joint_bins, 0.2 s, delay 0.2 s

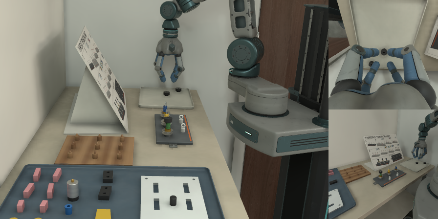R joints 91 -44 3 123 -1 55 16, 267 -383 83, 1 1 -100, 48 -88 0, 37, tips 0 -28 157, 28 0 157, 0 28 157, -28 0 157. Torso joints 549. Base. Camera 872 1170 504, -34 -89 -32, -94 34 4

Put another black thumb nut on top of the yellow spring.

128 128 129 128 128 127 128 59 128 128 128 128 128 128 128 128 128 128 128 128 128 128 128 128
